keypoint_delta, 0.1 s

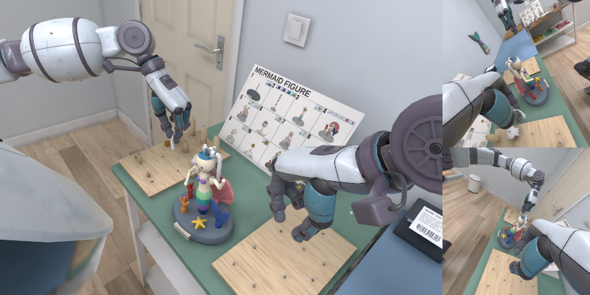R 134 337 268, 1 100 -2, -52 2 86, 8, tips 21 38 153, 23 78 155, 9 54 92. L -97 431 617, 4 100 0, -84 3 55, 0, tips 21 -46 153, 24 -71 155, 9 -55 80. Camera 609, 5 60 80, 100 -8 0

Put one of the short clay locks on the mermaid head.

R500500500502501496498501503t500500500i500500500m500500500 L504483476498500501496500486t503490497i502510497m500500500
